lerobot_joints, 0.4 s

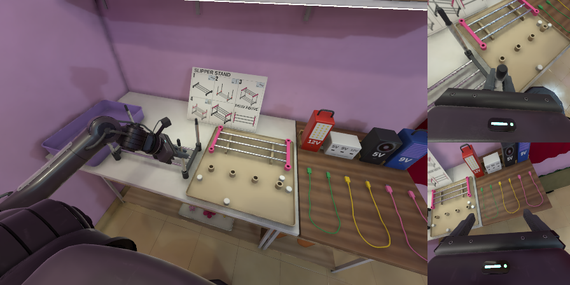R joints 68 116 -47 142 -57 6 -47, 412 -346 344, 67 11 -73, 0 -99 -15, 110. L joints -22 57 27 118 -65 -8 -120, 466 330 160, 56 -39 -73, -57 -82 0, 15. Torso joints 731. Base. Head 26 45. Camera 126 36 664, 63 31 -71, 44 -90 0
{"right_j1.pos": 68.4, "right_j2.pos": 116.3, "right_j3.pos": -46.5, "right_j4.pos": 142.2, "right_j5.pos": -56.8, "right_j6.pos": 6.2, "right_j7.pos": -47.4, "right_grip.pos": 100, "left_j1.pos": -21.7, "left_j2.pos": 56.8, "left_j3.pos": 26.9, "left_j4.pos": 117.6, "left_j5.pos": -64.9, "left_j6.pos": -7.8, "left_j7.pos": -119.9, "left_grip.pos": 13, "t1.pos": 730.6, "forward.pos": 0.0, "left.pos": 0.0, "turn_left.pos": 0.0, "pan.pos": 26.3, "tilt.pos": 45.4}

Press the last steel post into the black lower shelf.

{"right_j1.pos": 68.5, "right_j2.pos": 116.4, "right_j3.pos": -46.6, "right_j4.pos": 142.2, "right_j5.pos": -56.8, "right_j6.pos": 6.2, "right_j7.pos": -47.4, "right_grip.pos": 100, "left_j1.pos": -21.0, "left_j2.pos": 56.7, "left_j3.pos": 24.2, "left_j4.pos": 114.9, "left_j5.pos": -62.6, "left_j6.pos": -7.9, "left_j7.pos": -122.6, "left_grip.pos": 0, "t1.pos": 730.6, "forward.pos": 0.0, "left.pos": 0.0, "turn_left.pos": 0.0, "pan.pos": 26.3, "tilt.pos": 45.4}
